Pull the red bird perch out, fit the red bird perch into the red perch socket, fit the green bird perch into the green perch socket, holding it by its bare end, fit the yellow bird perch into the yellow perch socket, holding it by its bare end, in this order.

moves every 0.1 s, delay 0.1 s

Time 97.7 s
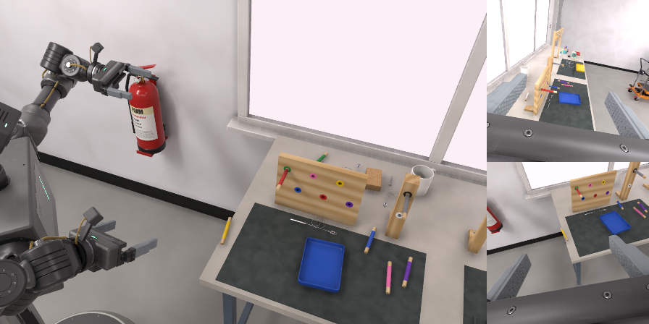C542 R442689399547550573587489451110e354651313 L426674527595507468468505405110e340703596

hold
B503500504
B512500513
B524501526
L504502503 B535501538
R506502505 B545502549
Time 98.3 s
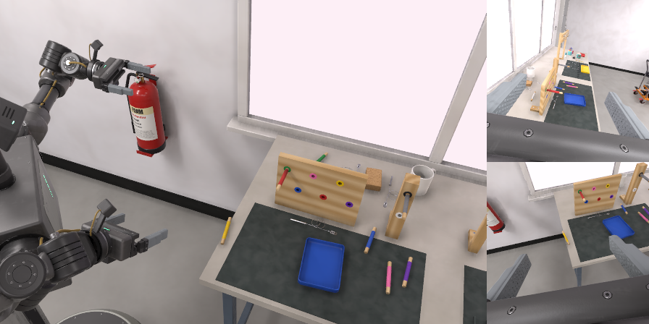C542 R449688407543549575589489456110e363651316 L426674534596507474474505404110e339703598

L503502504 B554503558
B560504566
B563504567
L499500501 B565504569
B566504570
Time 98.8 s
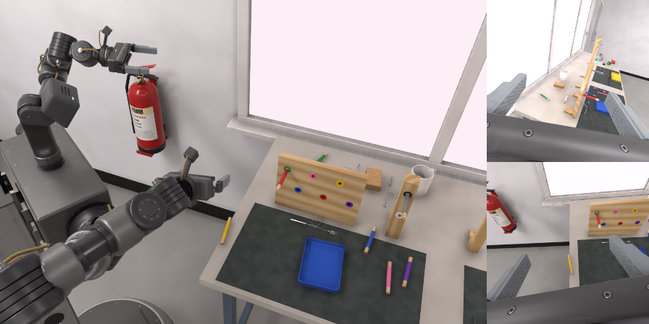C542 R481689450525550583597490478110e415651339 L428674568600507497496505400110e328703608

B563504568
B558504563
R498499500 B550503554
B540502542
B530501531
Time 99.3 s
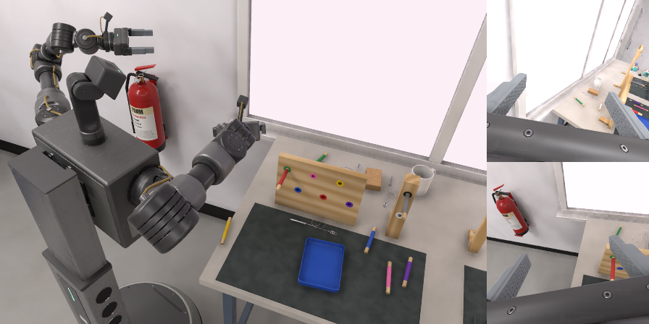C542 R501689499504550586599490501110e465651377 L423675602598507520520505402110e314703617

B519501520
R499499496
R499499496 L500499497 B501501497
B500501489
B500501481
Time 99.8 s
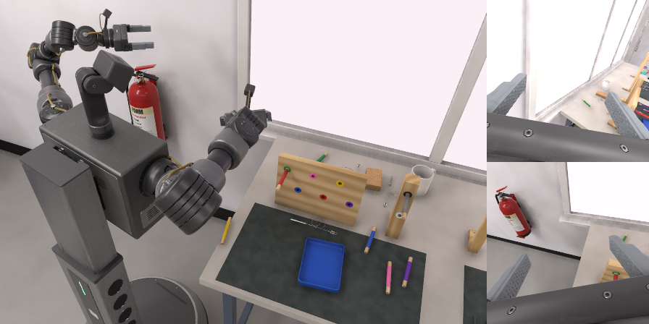C542 R504688508501550587599489505110e476651389 L421674607597507524523505403110e312703619

B500501472
R502501501 L503501501 B501501464
B501501457
B501500450
R500500498 L500499499 B501500444
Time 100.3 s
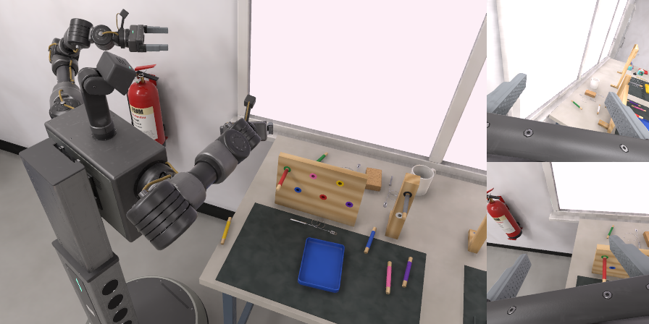C542 R507689494512550586599489492110e465651380 L438675603599507511511505401110e329703628

B502500437
B502500432
L501500500 B502500429
R500500499 B502500424
B503500420
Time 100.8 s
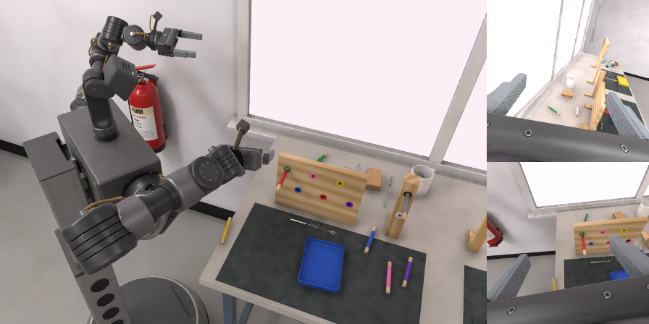C542 R507689466533550580594489468110e439652367 L467674589599507486486505401110e366703640

B503500419
B503501417
B502501416
B502501417
B503501418
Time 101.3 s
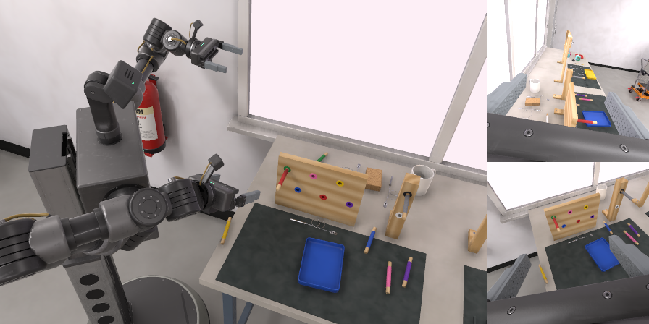C542 R497689433556550566580489441110e403652359 L497674562590507457456505410110e416703642

B503501418
L501500500 B503501420
B503501424
B502501429
B502501434
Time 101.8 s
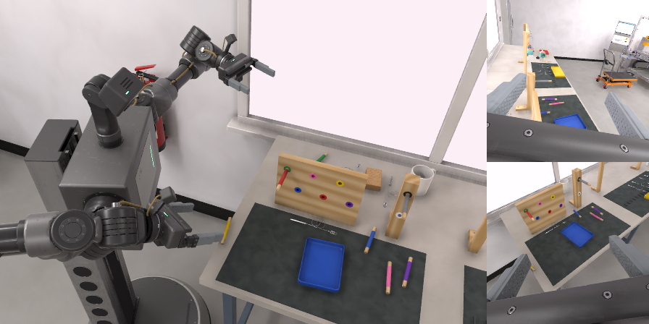C542 R479689405573550547559489420110e367652363 L517674529573507432432505427110e464703628

B502501439
L499500501 B502501444
B502501451
L500500501 B502501459
B502501465
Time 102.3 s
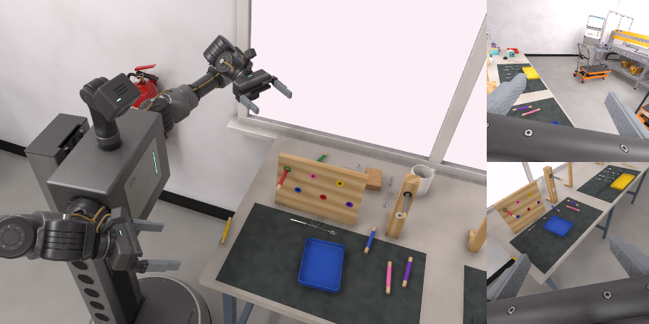C542 R462689390581550531541489409110e341652372 L525674503558507419418505443110e495703610

R501499501 B502501473
L500500501 B501501481
R501500501 B501501489
L499500502
hold
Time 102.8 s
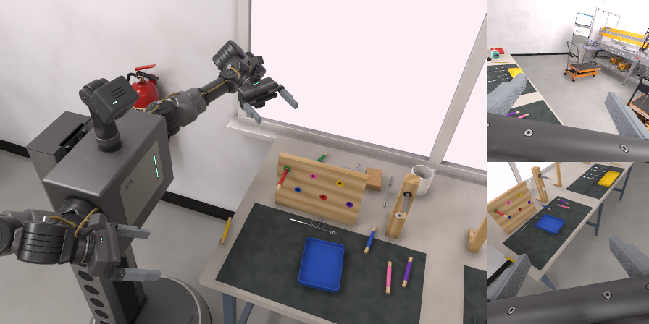C542 R455689385583550524533489406110e332651378 L526674493551507414414505449110e507703601

hold
hold
L500500499
hold
hold
hold
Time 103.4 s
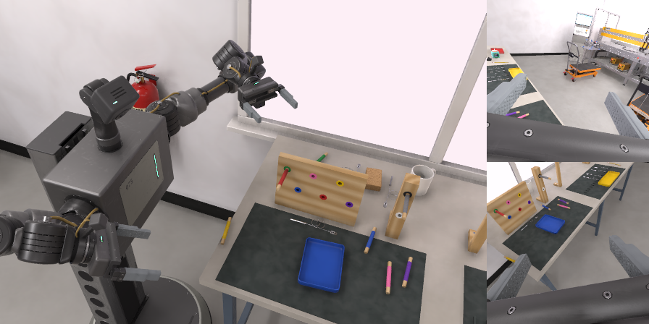C542 R455689385583550524534489406110e332652378 L526674493551507414414505449110e507703601

R500499500 L500499500 B500500500
R500495500e500496500 L500495500e500496500
R500490500e500489500 L500490500e500490500
R500484500e500483500 L500483500e500483501
R500478500e500479500 L499478500e500478500
R500473500e499477502 L499473500e501475498
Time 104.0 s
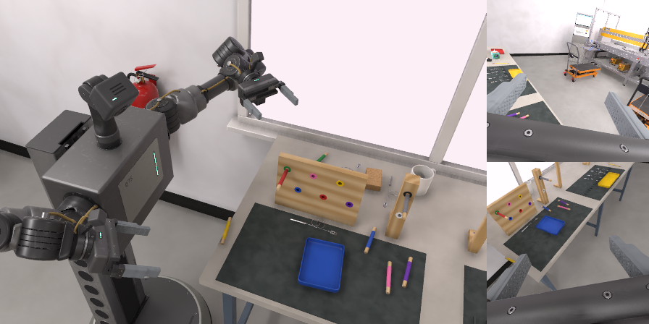C542 R455685385583550524534489406110e332648378 L526671493551507414414505449110e507699601

R499473500e499477502 L500473500e501475498
R499476500e499478500 L500476500e500477499
R500478500e500478499 L500478500e500478500
R500478500e500478500 L500478500e500478500
R500477500e500478500 L500478500e500478500
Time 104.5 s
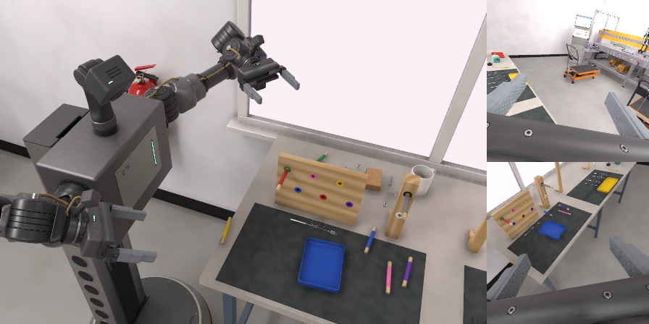C542 R455672385583550524534489406110e332637378 L526658493551507414414505449110e507687600

R500478500e500477500 L500478500e500478500
R500478500e500477499 L500479500e500478501
R500477500e500476500 L500476500e500476500
R500476500e500477500 L500476500e500476500
R500477500e500477500 L500477500e500477500
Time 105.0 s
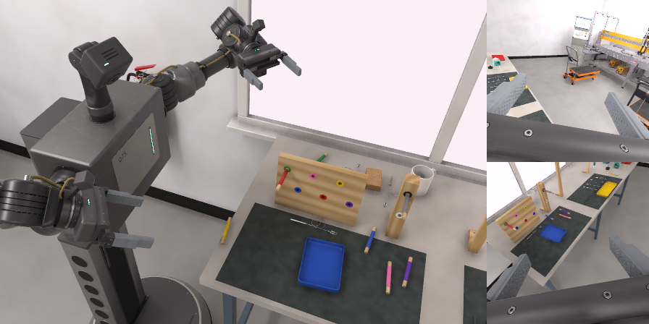C542 R455661385583550524534489406110e332625378 L526647493551507414414505449110e507676600

R500478500e500478500 L500479500e500478501
R500478500e500478500 L500478500e500478500
R500479500e500478500 L500479500e500479500
R500479500e500478499 L500479500e500479500
R500481500e500478498 L500481500e499480502
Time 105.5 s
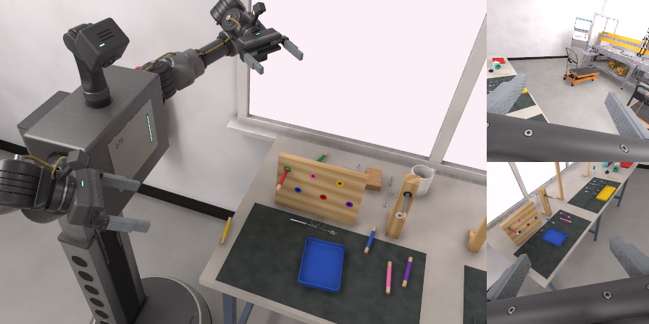C542 R455649385583550524534489406110e332614378 L526635493551507414414505449110e507665600

R500486500e500481498 L500485500e498483502
R500492500e500488499 L500492500
hold
hold
hold
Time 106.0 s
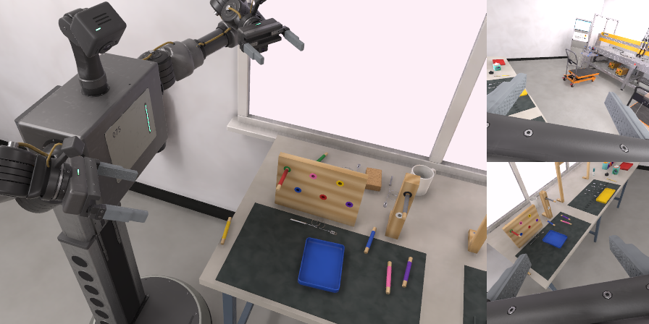C542 R455644385583550524534489406110e332606377 L526630493551507414414505449110e506658601

L500500499
L500503496502501500500
L501510492504502501500
R500500500 L503518486507503502500e507497491
L505526480511505503500e509495489
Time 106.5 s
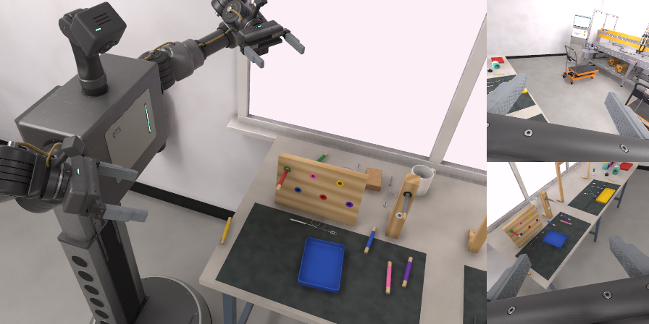C542 R455643385583550524534489406110e333606378 L527632491550510414413506451110e508658600

L505534475514507503500e511493484
L504542471517508503500e514492480
L502550470519509503500e516493476
L500557470521510504500e516490472
L498562472523511504500e516489471
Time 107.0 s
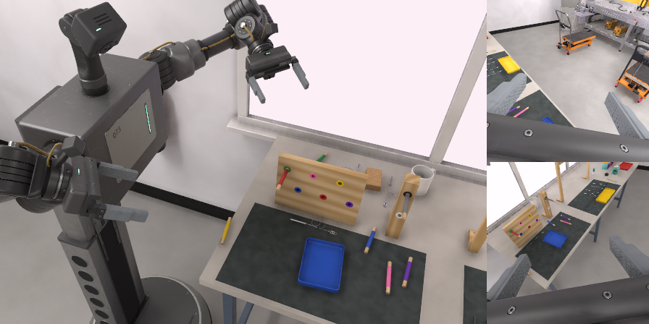C542 R455644385583550524534489406110e332606378 L529653478537536415407513465110e514655591

L496567476525513503500e515487469
L495571482527514503500e514485467
L494573489528514502500e513484466
L494574497528514502500e512486464
L495571505528514502500e510486465
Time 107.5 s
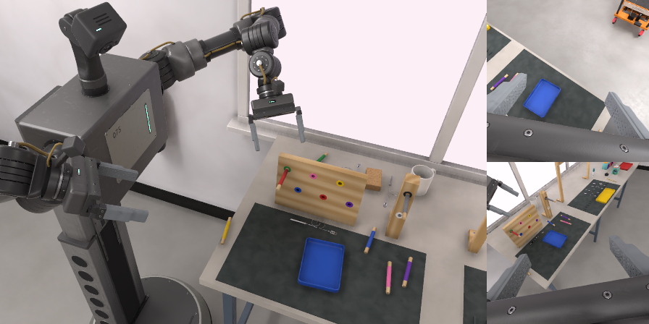C542 R455644385583550524534489406110e332606378 L526688468517573434402518495110e521649575

L497566513527513502500e508486466
L499560521526512501500e505484468
L501554527525511501500e504485470
L503547531524510501500e502484470
L505537532521509501500e501486474
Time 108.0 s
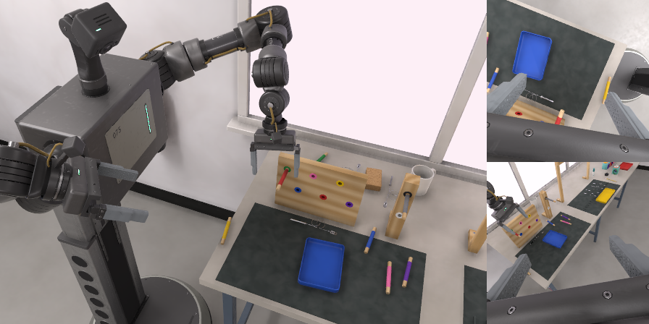C542 R455644385583550524534489406110e332606378 L526719477504595470403511523110e525642559

L507530532519507501500e500488477
L507523529516506501500e499489479
L507518526513505500500e499491483
L506511521510503500500e499493488
L504507515507502500500e499496491
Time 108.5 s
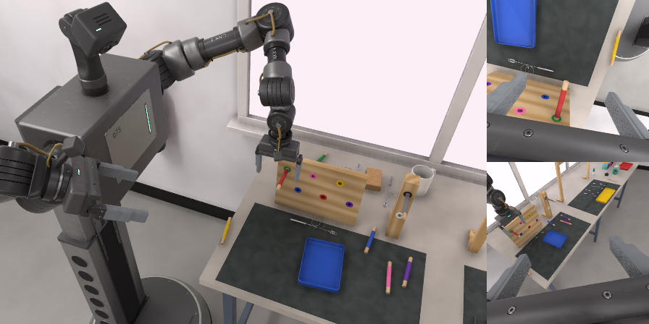C542 R455644385583550524534489406110e332606378 L529732491501600498407502536110e525637548

L502503508504501500500
hold
L500500500
hold
hold
L502507504500500500460
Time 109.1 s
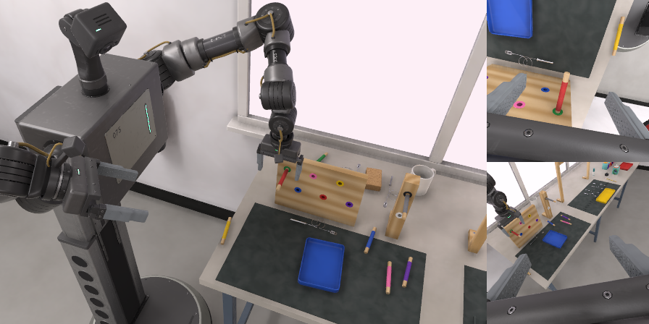C542 R455644385583550524534489406110e332607378 L530734494501600503407500537110e524636546

L503516509500500500460
L505523514500500500460
L505526515500500499460
L506527515500500499460
L505527515500500500466
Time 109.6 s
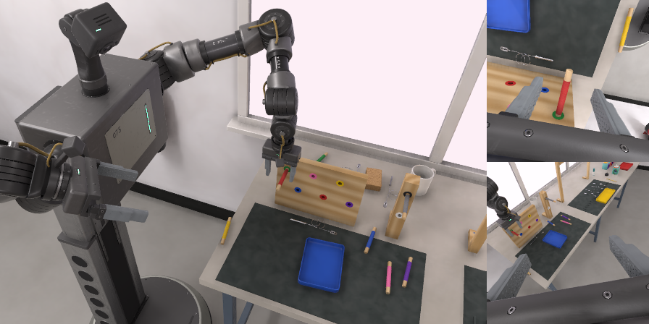C542 R455644385583550524534489406110e332607378 L532743499502600503407500537060e526641549

L505524513500500500500
L504521511
L503519509
L502516507
L502510504
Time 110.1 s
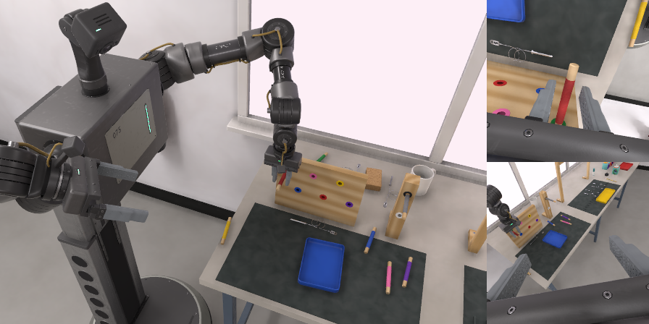C542 R455644385583550524534489406110e332607378 L534754505501600503407500537034e528650553

hold
hold
L499499500500500500466
hold
hold
hold
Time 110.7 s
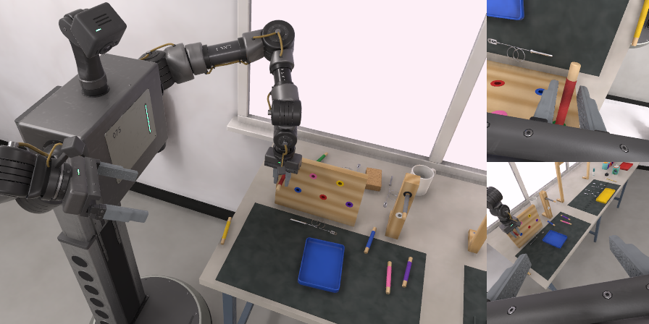C542 R455644385583550524534489406110e332607378 L535756506502600503407500537020e528652553

hold
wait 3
L498500495
L496500491
L495500486
L494500485
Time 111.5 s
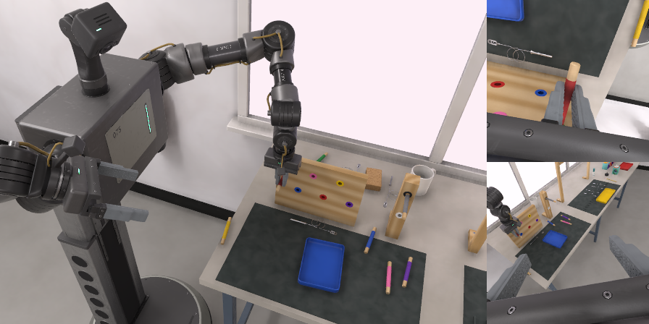C542 R455643385583550524534489406110e332607378 L534756504502600504407500537011e528652552

L494500486
L495500489
L498500494
L500500498
L500500500
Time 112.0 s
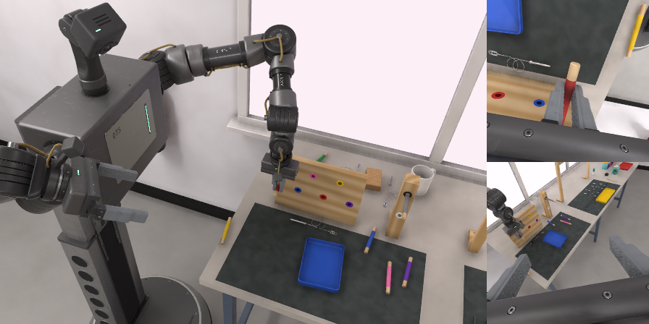C542 R455644385583550524534489406110e332607378 L532756498502600504407500537011e529652547

hold
hold
L508505496
L517511493
L529519488
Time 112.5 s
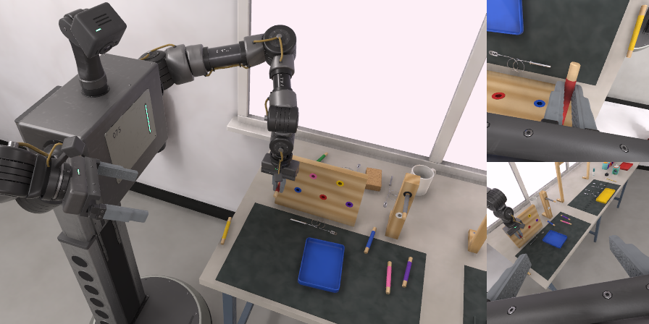C542 R455644385583550524534489406110e332607378 L533756498502600503407500537011e529653546

L538525485
L544529482
L546530481
L545529481
L542527484e498533469
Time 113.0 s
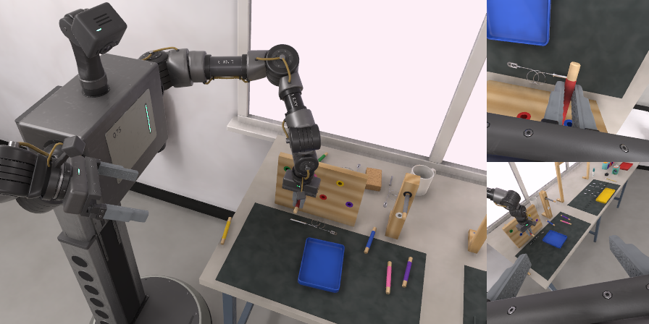C542 R455644385583550524534489406110e332607378 L551769490501600504407499537011e530663534

Re500501500 L531519495499500499500e498526482
L520510506e499514496
L511502508e501503500
Le500503501
hold
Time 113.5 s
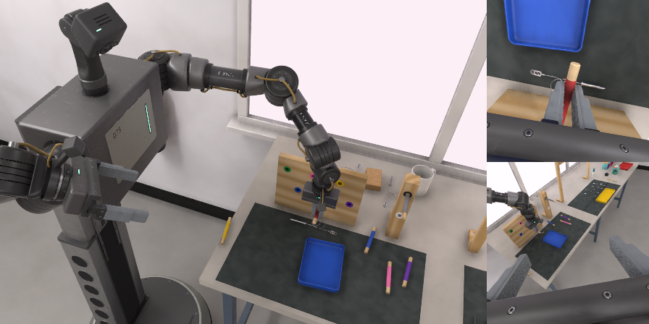C542 R455644385583550524534489406110e333606378 L565777488501600503407500537011e530674525

hold
hold
hold
L502500503
L503499506
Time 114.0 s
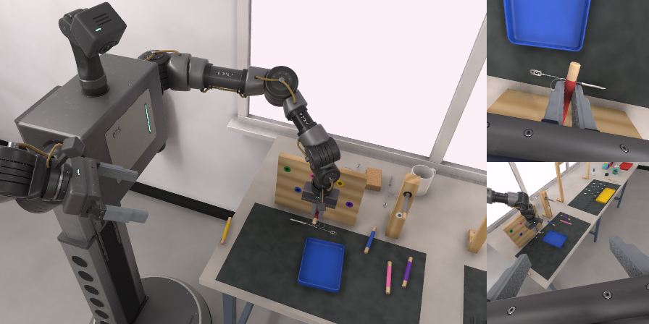C542 R455644385583550524534490406110e332606378 L565777488502600503407500537011e530674526

L503499507501500500500
L502500506
L502500504e499504504
Le500504503
hold
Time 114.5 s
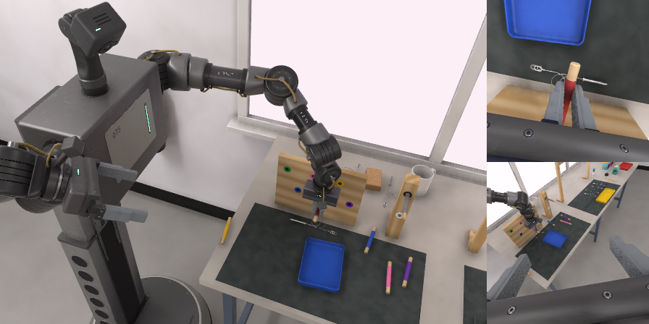C542 R455644385583550524534489406110e332606378 L566777490501600504407500537011e530674527

L501500501
hold
L501500502
L502500504
L503500507
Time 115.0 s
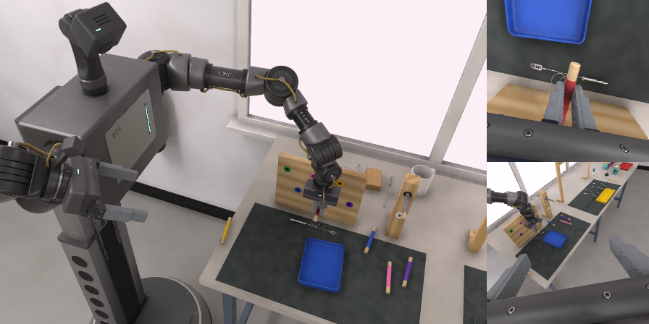C542 R455644385583550524534489406110e332606378 L566777491501600504407500537011e530675527

L503500508
L503500507
L502500505
hold
hold
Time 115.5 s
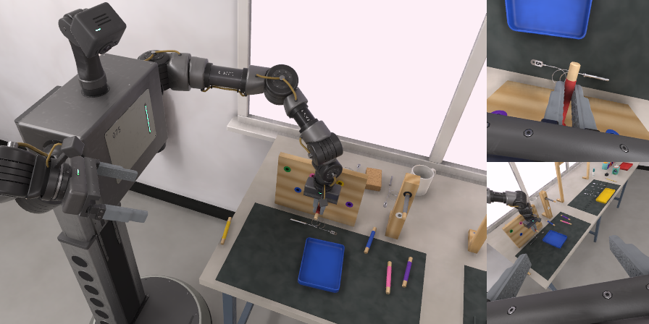C542 R455644385583550524534489406110e332607378 L567777493501600503407500537011e530675529

L501500501
L501500500500500499522
hold
L500500500
hold
hold
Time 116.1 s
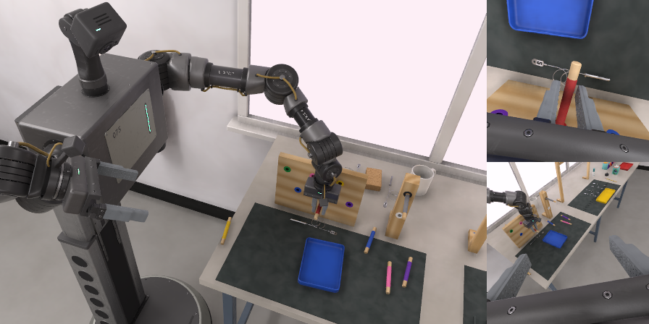C542 R455644385583550524534489406110e333606378 L567777493502600503407501537030e530674529

hold
L499498500
L498491496
L497481493500499500500
L496468490500495500500
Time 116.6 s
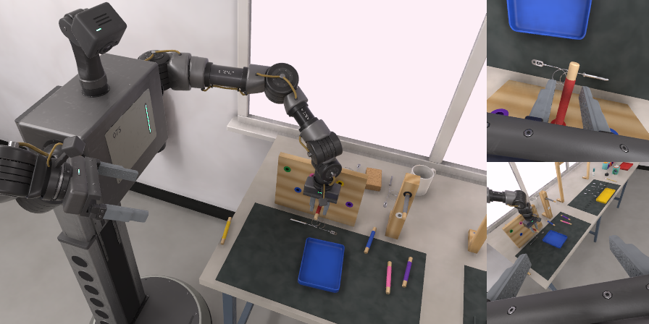C542 R455644385583550524534489406110e333607378 L567775492502600503407501537033e530674529

L495460491500491500500
L496457494500486500500
L496458498500482500500
L497461502500480500500
L498464505500480500500
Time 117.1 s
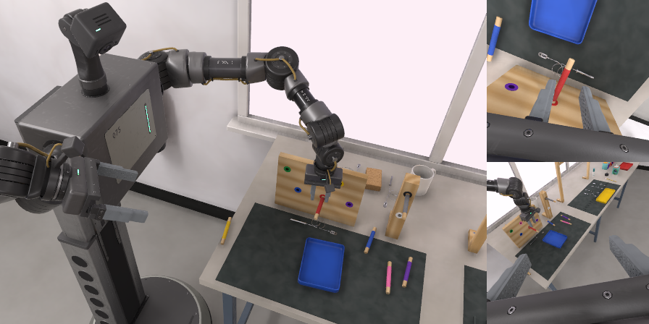C542 R455644385583550524534489406110e332607378 L564755489502600503401501516033e530662531

L499467507500480500500e498479510
L500468508499480499500e497475510
L500470510499479499500e496475512
L500473512500480500500e495477511
L500475515500480500500e495480512
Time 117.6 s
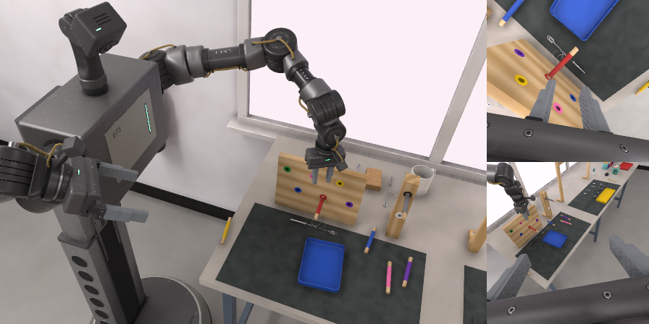C542 R455644385583550524534489406110e333606377 L564739493502600503402503481033e529651537

L501478518500480500500e496485515
L502482521500480500500e496488518
L503484523500480499500e495485518
L503489527500480499500e495489521
L503492530499479499500e495492524
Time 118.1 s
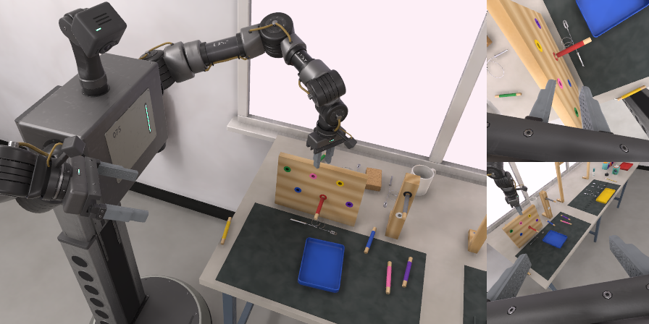C542 R455644385583550524534489406110e332606378 L565729503502600503415504448033e527642545

L504498534499479500500e496500527
L506501536500480500500
L506506536500480500500
L506508535500480499500
L506511533500480499500
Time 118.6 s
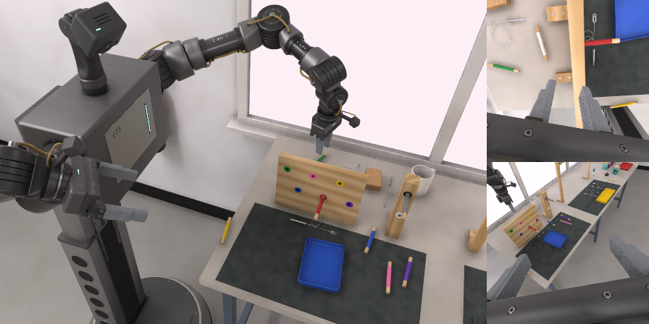C542 R455644385583550524534489406110e332606378 L568729520502600503439503421033e525642558

L506512532500480499500
L506515532500480499500
L506517531500480499500
L506519530499480499500
L506520530499479499500
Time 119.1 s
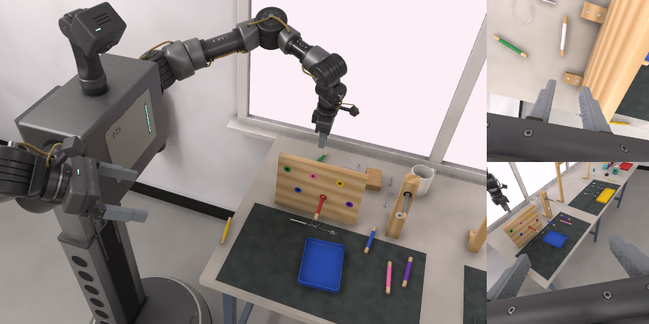C542 R455644385583550524534489406110e332606378 L571736536502600503469503405033e524648568

L506521529500480499500
L506522529500480500500
L507524528500480499500
L507525528500479499500
L507525527500480499500
